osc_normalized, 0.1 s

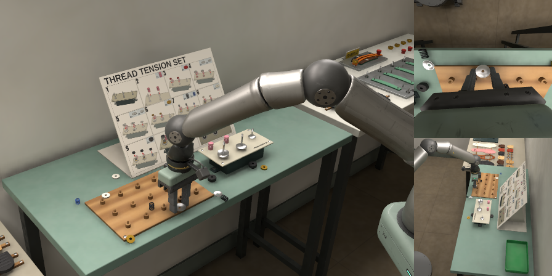R 647 -176 870, 0 0 -100, 77 63 0, 32. Base. Camera 745 866 1685, -13 -85 -50, -99 13 4

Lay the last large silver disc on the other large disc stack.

[-0.010, -0.010, 0.056, 0.000, 0.000, 0.000, 0.49, 0.000, 0.000, 0.000]
